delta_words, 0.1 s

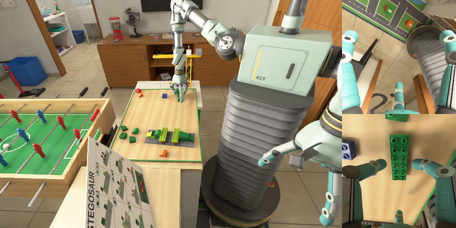R 29 657 1039, 0 100 0, 89 0 -45, 104, tips 0 -33 147, 29 17 147, -98 57 126. L 271 368 221, 0 100 0, -84 0 54, 142, tips 0 82 147, 71 -41 147, -71 -41 147. Base. Camera 708, -3 62 78, 100 5 0

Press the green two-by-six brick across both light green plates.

R down 18 away 1 tipaway 0 open 1t500500500i500500500m500500500 L right 0 B500500500
